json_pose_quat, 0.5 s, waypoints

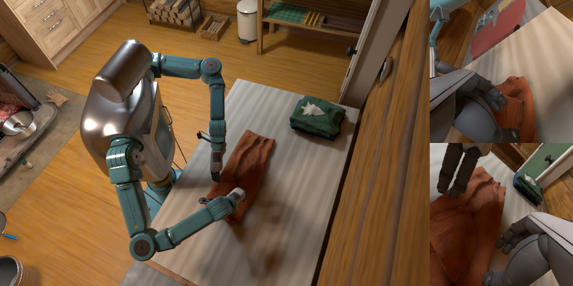R 442 -306 99, 0 0 -100, 64 77 0, 42, tips 15 18 124, 21 75 125, 4 76 125. L 363 -159 99, -1 0 -100, 7 100 0, 41, tips 15 -19 125, 21 -75 126, 4 -75 125. Base. Camera 479 -741 1223, -9 55 -83, 99 0 -11
{"right": {"position": [0.442, -0.306, 0.099], "rotation": [0.001, -0.338, -0.941, -0.001], "gripper": 0.042, "thumb": [0.015, 0.018, 0.124], "index": [0.021, 0.075, 0.125], "middle": [0.004, 0.076, 0.125]}, "left": {"position": [0.363, -0.159, 0.099], "rotation": [0.003, -0.033, -0.999, -0.002], "gripper": 0.041, "thumb": [0.015, -0.019, 0.125], "index": [0.021, -0.075, 0.126], "middle": [0.004, -0.075, 0.125]}, "base": [0.000, 0.000, 0.000]}

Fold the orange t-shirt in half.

{"right": {"position": [0.441, -0.322, 0.085], "rotation": [0.002, -0.361, -0.933, -0.001], "index": [0.021, 0.075, 0.126], "middle": [0.004, 0.075, 0.126]}, "left": {"position": [0.325, -0.250, 0.086], "rotation": [0.000, -0.072, -0.997, 0.002], "gripper": 0.042, "thumb": [0.015, -0.018, 0.125], "middle": [0.004, -0.075, 0.126]}}
